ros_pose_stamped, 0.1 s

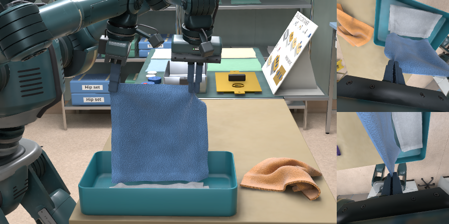R 319 -1 257, -22 2 -97, 37 -92 -10, 3. L 491 76 250, -13 17 -98, -93 -37 6, 4. Base. Camera 912 -1008 576, -39 86 -32, 91 40 -3
right_pose: {position: {x: 0.3190, y: -0.0007, z: 0.2571}, orientation: {x: -0.975, y: -0.191, z: 0.108, w: 0.032}}
right_gripper: {position: 0.0028}
left_pose: {position: {x: 0.4910, y: 0.0755, z: 0.2503}, orientation: {x: -0.820, y: 0.561, z: 0.105, w: 0.035}}
left_gripper: {position: 0.0036}
base: {forward: 0.0000, left: 0.0000, turn_left: 0.000}

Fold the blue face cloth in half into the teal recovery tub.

right_pose: {position: {x: 0.3201, y: -0.0020, z: 0.2547}, orientation: {x: -0.975, y: -0.190, z: 0.110, w: 0.037}}
right_gripper: {position: 0.0000}
left_pose: {position: {x: 0.4921, y: 0.0744, z: 0.2482}, orientation: {x: -0.819, y: 0.563, z: 0.104, w: 0.034}}
left_gripper: {position: 0.0005}
base: {forward: 0.0000, left: 0.0002, turn_left: 0.000}
